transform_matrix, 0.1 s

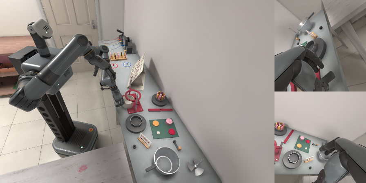R 518 -121 525, 0 0 -100, 100 0 0, 96, tips 17 -13 122, 29 106 123, 6 107 125, -18 107 121. L 541 59 99, 9 11 -99, -74 67 1, 36, tips 17 -20 123, 26 -73 124, 6 -72 124, -15 -73 121. Base. Camera 788 -728 1023, -8 73 -68, 98 18 8
right matrix: 0.000 1.000 -0.001 0.518 1.000 0.000 0.000 -0.121 0.000 -0.001 -1.000 0.525; gripper: 0.096; thumb: 0.017 -0.013 0.122; index: 0.029 0.106 0.123; middle: 0.006 0.107 0.125; ring: -0.018 0.107 0.121
left matrix: -0.666 -0.741 0.088 0.541 -0.733 0.671 0.106 0.059 -0.137 0.006 -0.991 0.099; gripper: 0.036; thumb: 0.017 -0.020 0.123; index: 0.026 -0.073 0.124; middle: 0.006 -0.072 0.124; ring: -0.015 -0.073 0.121
base: 0.000 0.000 0.000

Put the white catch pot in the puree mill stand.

left matrix: -0.661 -0.745 0.088 0.536 -0.738 0.667 0.100 0.055 -0.134 0.001 -0.991 0.090; thumb: 0.017 -0.021 0.123; ring: -0.015 -0.074 0.121
